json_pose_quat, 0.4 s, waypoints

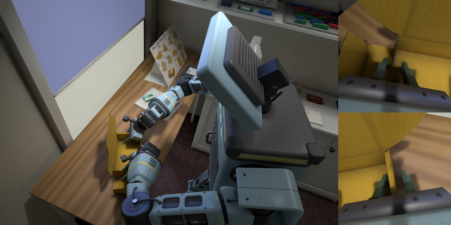R 498 -145 23, 57 5 -82, 23 -97 10, 36. L 450 59 20, 54 19 -82, 21 -97 -9, 37. Base. Camera 256 494 987, 3 -67 -74, -99 -14 8
{"right": {"position": [0.498, -0.145, 0.023], "rotation": [0.011, 0.946, 0.124, 0.300], "gripper": 0.036}, "left": {"position": [0.450, 0.059, 0.020], "rotation": [0.075, -0.950, -0.088, -0.292], "gripper": 0.037}, "base": [0.000, 0.000, 0.000]}

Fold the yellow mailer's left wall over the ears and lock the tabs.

{"right": {"position": [0.503, -0.151, 0.010], "rotation": [0.055, 0.937, 0.137, 0.316]}, "left": {"position": [0.448, 0.071, 0.007], "rotation": [0.130, -0.947, -0.076, -0.285], "gripper": 0.036}}
